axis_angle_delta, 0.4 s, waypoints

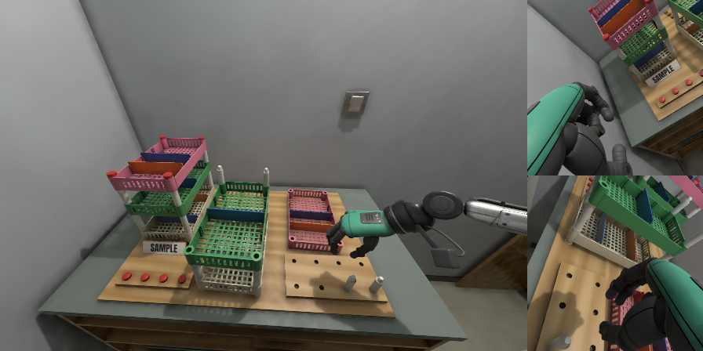R 341 -241 1036, 4 7 -100, 45 89 9, 28, tips 15 25 124, 24 68 126, 6 69 126, -10 40 66, -21 39 60. L 226 446 1242, 0 0 -100, -99 15 0, 19, tips 17 -23 107, 17 -71 107, 7 -44 74, -10 -40 66, -21 -39 60. Base. Camera 100 -9 1442, 83 -9 -56, -10 -99 0

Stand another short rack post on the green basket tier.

right position: -3.3 -2.4 -5.5; rotation: -0.02 0.04 -1.00 2.0; thumb: 0.0 -0.1 0.0; index: 0.0 0.0 0.0; middle: 0.0 0.0 0.0; little: 0.0 0.0 0.0
left position: 0.0 0.0 0.0; gripper: 1.9; thumb: 0.0 0.0 0.0; index: 0.0 0.0 0.0; middle: 0.0 0.0 0.1; ring: 0.0 0.0 0.0; little: 0.0 0.0 0.0
base: 0.0 0.0 0.0
